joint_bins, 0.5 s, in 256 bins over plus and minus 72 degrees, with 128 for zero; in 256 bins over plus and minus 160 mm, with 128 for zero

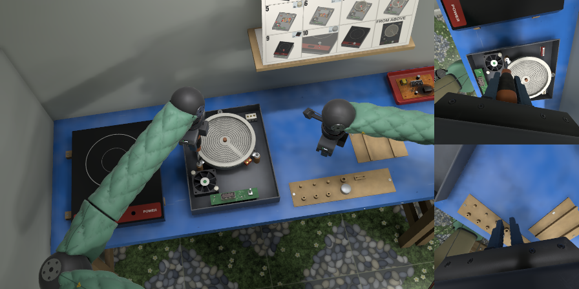R joints 54 41 -68 116 -116 99 20, 656 -120 118, 0 0 -100, 74 -67 0, 14. L joints 63 50 -66 107 74 -98 113, 753 266 207, 0 0 -100, 87 -49 0, 29. Torso joints 767. Base. Camera 105 317 1415, 46 -8 -89, -26 -96 -5

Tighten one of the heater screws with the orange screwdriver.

128 128 128 128 128 128 128 32 126 127 130 127 126 128 148 0 128 128 128 128
